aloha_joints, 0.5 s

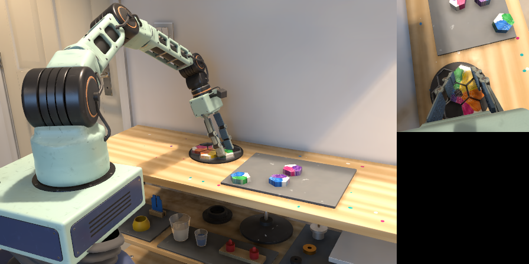R joints -22 72 -36 59 14 60 94, 670 -42 41, -2 -38 -92, -100 7 0, 48. Torso joints 406. Camera -522 -522 531, 85 41 -32, 42 -91 -5
[-0.387, 1.249, -0.625, 1.021, 0.240, 1.041, 1.645, 0.35, 0.406]

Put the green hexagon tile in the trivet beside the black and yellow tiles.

[-0.388, 1.247, -0.626, 1.023, 0.240, 1.041, 1.645, 0.46, 0.406]
